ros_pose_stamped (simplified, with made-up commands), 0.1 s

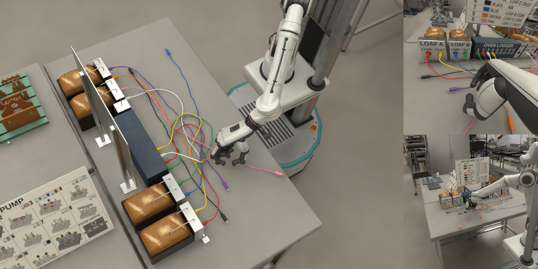R 581 359 50, 22 37 -90, 86 -51 0, 9, tips 24 44 154, 25 89 157, 9 61 105, -14 57 94, -30 55 84. Base. Camera 1111 931 1583, -29 -42 -86, -86 51 4
pose: {position: {x: 0.5809, y: 0.3588, z: 0.0503}, orientation: {x: -0.846, y: -0.485, z: -0.192, w: 0.110}}
gripper: {position: 0.0094}
thumb: {thumb_x: 0.0242, thumb_y: 0.0443, thumb_z: 0.1542}
index: {index_x: 0.0247, index_y: 0.0888, index_z: 0.1565}
middle: {middle_x: 0.0092, middle_y: 0.0613, middle_z: 0.1049}
ring: {ring_x: -0.0138, ring_y: 0.0572, ring_z: 0.0937}
little: {little_x: -0.0301, little_y: 0.0554, little_z: 0.0844}
base: {forward: 0.0000, left: 0.0000, turn_left: 0.000}

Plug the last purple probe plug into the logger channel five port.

pose: {position: {x: 0.5910, y: 0.3669, z: 0.0489}, orientation: {x: -0.805, y: -0.549, z: -0.186, w: 0.126}}
gripper: {position: 0.0096}
thumb: {thumb_x: 0.0241, thumb_y: 0.0443, thumb_z: 0.1542}
index: {index_x: 0.0248, index_y: 0.0886, index_z: 0.1563}
middle: {middle_x: 0.0091, middle_y: 0.0615, middle_z: 0.1053}
ring: {ring_x: -0.0138, ring_y: 0.0572, ring_z: 0.0939}
little: {little_x: -0.0301, little_y: 0.0554, little_z: 0.0836}
base: {forward: -0.0001, left: 0.0000, turn_left: 0.000}
